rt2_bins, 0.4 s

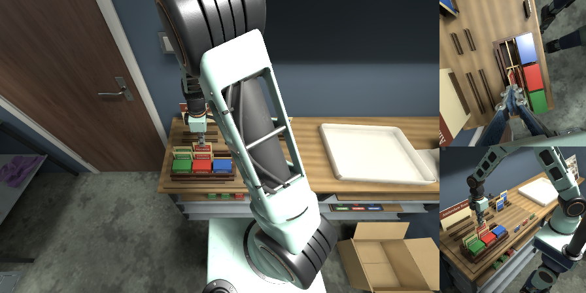R 438 213 977, 0 -1 -100, -100 0 0, 0. Base. Head 0 55. Camera -8 135 1581, 57 0 -82, 0 -100 0

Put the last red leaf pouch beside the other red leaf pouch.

0 128 128 106 128 128 128 255 128 128 128 128 128
